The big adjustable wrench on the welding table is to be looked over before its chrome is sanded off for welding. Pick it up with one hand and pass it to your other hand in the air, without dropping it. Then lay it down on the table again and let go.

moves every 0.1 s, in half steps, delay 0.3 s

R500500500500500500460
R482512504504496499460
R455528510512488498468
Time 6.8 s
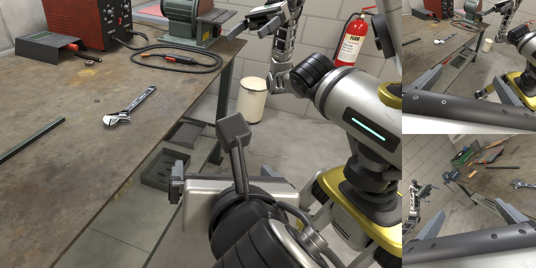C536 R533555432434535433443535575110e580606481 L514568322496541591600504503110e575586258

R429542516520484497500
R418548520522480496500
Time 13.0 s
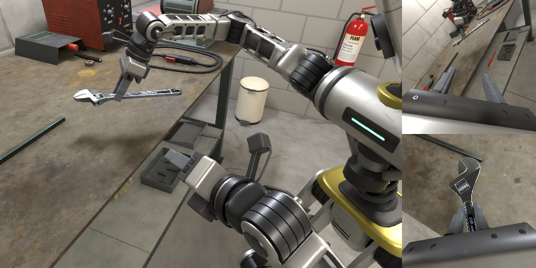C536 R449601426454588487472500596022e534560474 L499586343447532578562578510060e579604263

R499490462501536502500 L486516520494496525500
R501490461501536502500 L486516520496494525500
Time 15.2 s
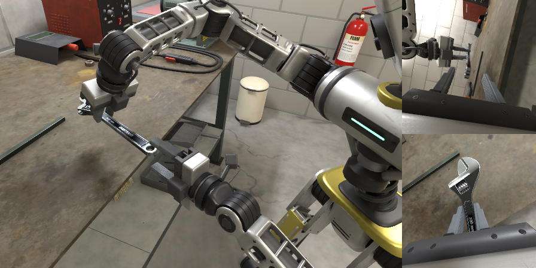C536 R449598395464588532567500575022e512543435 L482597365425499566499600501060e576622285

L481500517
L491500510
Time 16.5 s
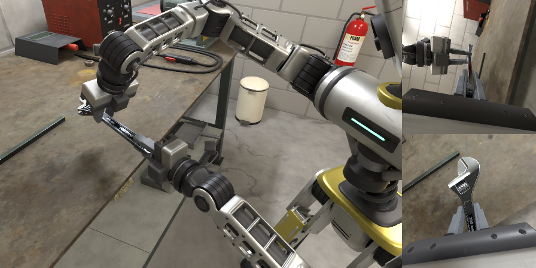C536 R449598395464588532566499575022e512543435 L473597374425498566498600501011e569619294

hold
R506484498 L501492502508502510500
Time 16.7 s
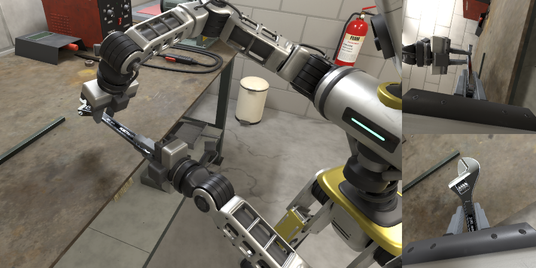C536 R449598395464588532566500575024e512544435 L473597374425498566498600501011e569619294

R511456494 L498512501
R522432496 L496524499505502507500
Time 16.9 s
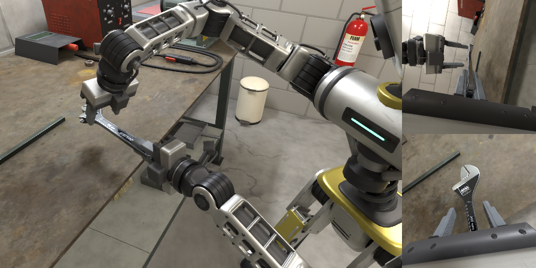C536 R449597395464588531566501575060e512543436 L473599374424504565502600497010e568618294

R540422505 L494534502506506506500
R556432521502500499540e529468534 L492546503506510504500
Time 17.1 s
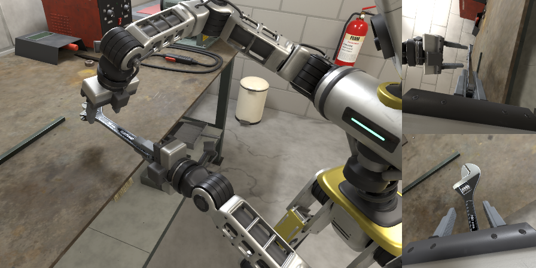C536 R449596395464588531566500575060e512543436 L473599374425502566502600498011e568618294

R566452538502500499540e534476554 L491554499504510505500
R570468548500502500540 L492556496504510505500
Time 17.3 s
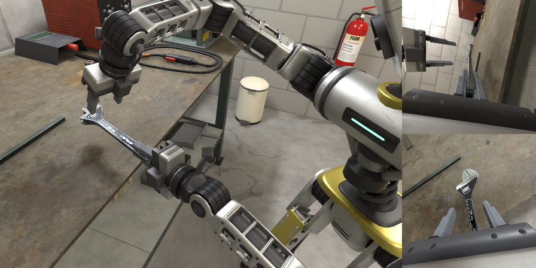C536 R451589395464588531566500575060e513540436 L472602374425502567501600498011e568617293

R565478547500502500517 L493552498505508502500
R548488534 L495542498505506502500
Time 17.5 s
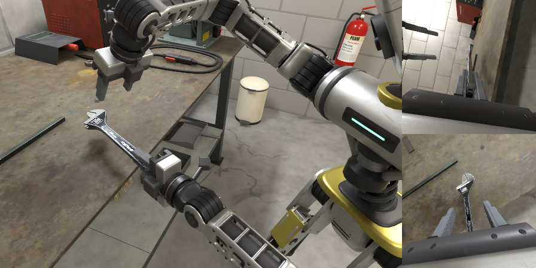C536 R459580397464588532566500575078e517537439 L471610375429501571501600499011e565612288

R522496515 L497534499506506504500
R508500504 L499524498
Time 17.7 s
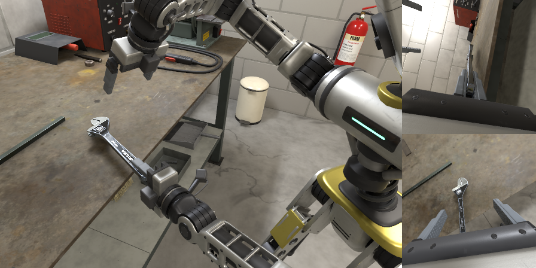C536 R466577403463588532566501575110e520535446 L471617374433501574500600499011e561603286

L501520502
L501516502
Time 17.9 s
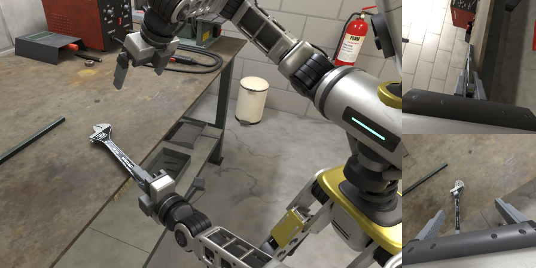C536 R470576406463587532566501575110e523536452 L470622374434501575501600499011e559599287

hold
hold
